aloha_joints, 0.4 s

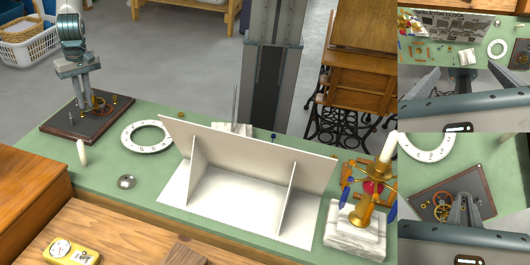R joints 40 81 -77 97 77 -55 -26, 413 -602 100, 1 0 -100, 71 -71 0, 15. L joints 101 3 -77 94 -78 102 -87, 512 -99 534, 0 0 -100, 0 -100 0, 128. Torso joints 894. Base. Camera 1381 -69 788, -78 -12 -61, -17 99 1
[1.760, 0.060, -1.352, 1.632, -1.365, 1.784, -1.526, 1.00, 0.700, 1.412, -1.337, 1.685, 1.340, -0.959, -0.457, 0.12, 0.894, 0.000, 0.000, 0.000]

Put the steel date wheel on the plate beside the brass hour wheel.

[1.759, 0.060, -1.353, 1.631, -1.366, 1.784, -1.528, 1.00, 0.584, 1.537, -1.387, 1.630, 1.469, -0.767, -0.653, 0.00, 0.894, 0.000, 0.000, 0.000]
